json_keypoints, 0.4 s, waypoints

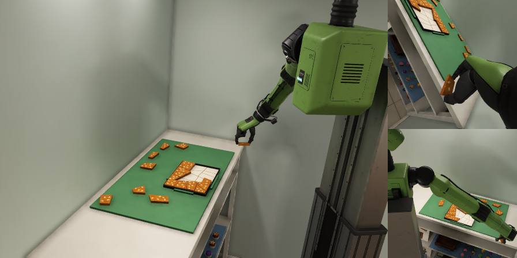R 55 -661 915, 2 -17 -98, 100 4 1, 32, tips 14 13 125, 15 75 126, 6 44 67, -10 41 60. Base. Camera 623 964 1618, -18 -92 -36, -98 16 7
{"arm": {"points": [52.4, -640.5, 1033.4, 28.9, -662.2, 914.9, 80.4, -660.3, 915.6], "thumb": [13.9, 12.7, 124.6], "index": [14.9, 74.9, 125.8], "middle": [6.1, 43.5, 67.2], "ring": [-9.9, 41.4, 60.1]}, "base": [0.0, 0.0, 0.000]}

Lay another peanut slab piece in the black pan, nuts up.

{"arm": {"points": [200.2, -617.8, 1033.7, 173.0, -625.4, 915.7, 206.3, -641.1, 914.8], "thumb": [14.0, 18.2, 124.4], "index": [15.1, 69.6, 124.5], "middle": [6.1, 43.6, 67.1], "ring": [-9.9, 41.4, 60.0]}, "base": [0.0, 0.0, 0.001]}
